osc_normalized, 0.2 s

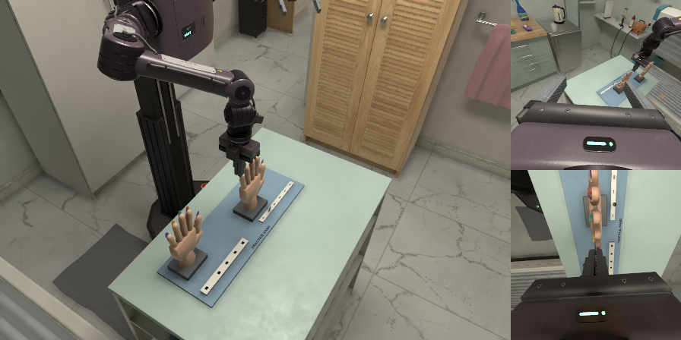R 485 -285 236, 0 -5 -100, 100 -1 0, 2. L 415 218 518, 64 -65 -41, -69 -72 5, 110. Base. Camera 968 -987 1107, -36 60 -71, 86 52 0

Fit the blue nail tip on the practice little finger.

[-0.001, 0.009, -0.022, 0.000, 0.000, 0.000, 1.00, 0.000, 0.000, 0.000, 0.000, 0.000, 0.000, -1.00, 0.000, 0.000, 0.000]
